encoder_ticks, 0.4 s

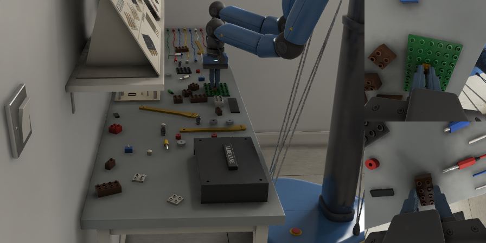R joints 30 -4 106 0 -102 -19, 363 -380 813, 0 0 -100, -19 -98 0, 32. L joints -45 15 82 0 -96 -45, 396 -99 805, 0 0 -100, -100 0 0, 8. Torso joints 707. Base. Camera 576 1743 1505, -3 -91 -42, -100 3 -1
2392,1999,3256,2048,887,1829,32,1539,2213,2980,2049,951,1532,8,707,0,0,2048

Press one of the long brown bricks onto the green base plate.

2392,2001,3255,2048,886,1828,14,1539,2213,2977,2049,955,1532,18,706,0,0,2048
